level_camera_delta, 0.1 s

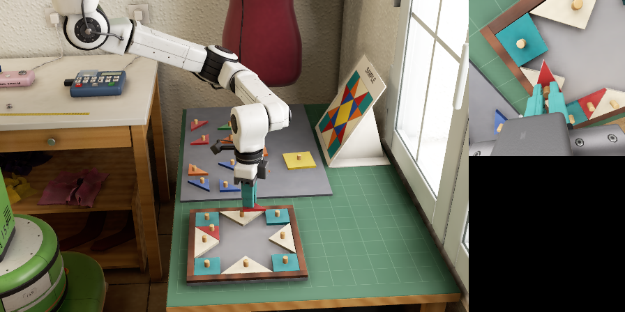R 15 842 1210, 0 100 1, -29 1 -96, 10. Base. Camera 1652, -1 51 86, 100 3 0

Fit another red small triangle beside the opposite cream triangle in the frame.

R525501450499499499490 B500500500
